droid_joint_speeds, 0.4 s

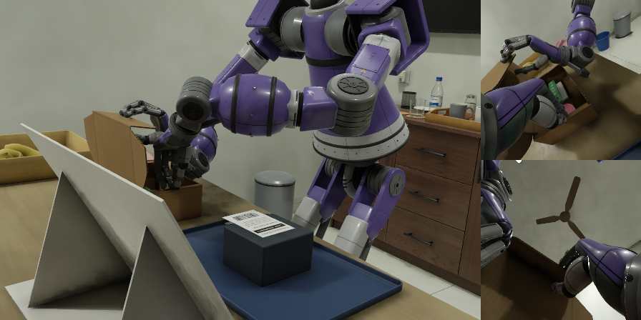R joints 56 27 -73 81 -102 -79 129, 571 -88 198, 99 2 11, -11 0 99, 27, tips 15 26 124, 21 68 126, 4 68 125, -13 68 121. L joints 81 30 -64 78 91 -69 -54, 524 55 90, 0 0 -100, -1 100 0, 0, tips 14 -42 124, 21 -51 125, 4 -47 123, -12 -50 122. Torso joints 459. Base. Camera 1024 987 417, -57 -79 -25, -82 57 4

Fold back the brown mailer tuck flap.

[-0.05, 0.09, 0.02, 0.21, 0.07, 0.06, -0.12, 0.74, 0.000, 0.000, 0.000, 0.002, -0.001, 0.002, 0.001, -0.004, 0.001, 0.000, 0.000, 0.000, 0.00, 0.00, 0.00, 0.01, 0.00, 0.00, 0.01, 1.00, 0.003, -0.009, -0.005, 0.000, 0.005, -0.002, 0.000, 0.003, 0.000, 0.000, 0.000, 0.000, 0.000, 0.000, 0.000, 0.000]
